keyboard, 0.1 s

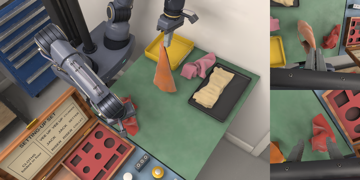R -131 911 465, 11 96 26, -93 20 -32, 50. L 55 730 704, -16 97 -20, -67 -26 -70, 2. Camera 1091, -9 83 55, 99 10 0

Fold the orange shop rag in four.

R> d2 r1 w2 i2 e3 L> d1 r1 e3 l1 x2
